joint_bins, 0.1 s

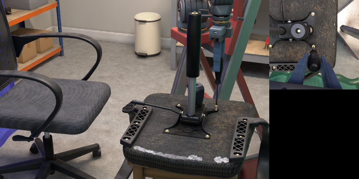R joints -72 13 114 0 51 -60, 252 474 816, 0 2 -100, -75 -66 -1, 33. Torso joints 435. Camera 1140 1846 1443, -34 -85 -41, -93 38 -2

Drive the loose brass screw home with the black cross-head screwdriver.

127 128 128 127 128 172 46 128
